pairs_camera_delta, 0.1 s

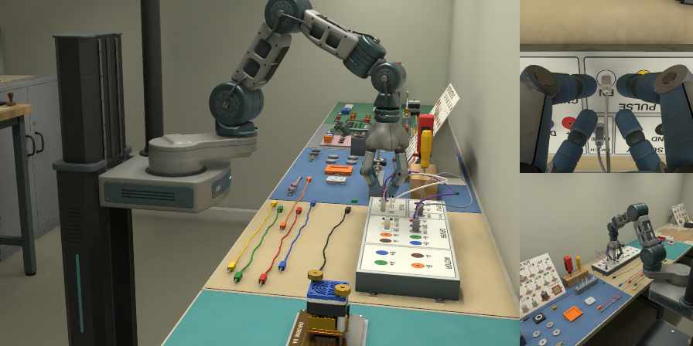R 299 31 1593, 0 97 24, 84 -13 53, 33, tips 0 -26 158, 26 0 158, 0 26 158, -26 0 157. Base. Camera 525, 1 -97 -24

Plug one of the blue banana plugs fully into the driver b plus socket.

position x=-3 y=-35 z=-4 rotation rx=+1.0 ry=+1.9 rz=+0.5 grip=-1 thumb thumb_x=+0 thumb_y=+0 thumb_z=+0 index index_x=-1 index_y=+0 index_z=+0 middle middle_x=+0 middle_y=-1 middle_z=+0 ring ring_x=+1 ring_y=+0 ring_z=+0 | base forward=+0 left=+0 turn_left=+0.0
